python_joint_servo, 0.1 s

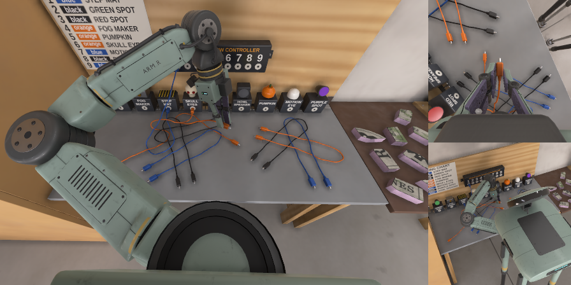R joints -64 97 68 117 -120 -100 61, 599 -15 165, -12 -22 -97, -86 51 0, 13. Torso joints 618. Base. Head 1 53. Camera 230 1 539, 60 1 -80, 2 -100 0
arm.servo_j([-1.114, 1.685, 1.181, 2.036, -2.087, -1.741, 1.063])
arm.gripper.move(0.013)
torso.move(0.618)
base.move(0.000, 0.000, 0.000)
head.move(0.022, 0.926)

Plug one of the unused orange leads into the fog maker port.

arm.servo_j([-1.231, 1.708, 1.148, 1.983, -2.110, -1.754, 0.975])
arm.gripper.move(0.000)
torso.move(0.619)
